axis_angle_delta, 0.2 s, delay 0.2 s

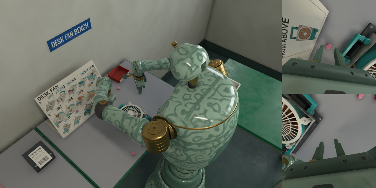R 463 -121 109, 0 -2 -100, 83 -56 1, 34. L 571 68 38, -1 1 -100, -97 -25 0, 34. Base. Camera -190 639 1231, 42 -50 -76, -77 -64 0

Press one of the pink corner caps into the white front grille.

right position: 0.0 -0.1 -0.1
left position: 0.2 0.1 -2.3; rotation: -0.10 -0.99 0.08 0.1
base: 0.0 0.0 0.0
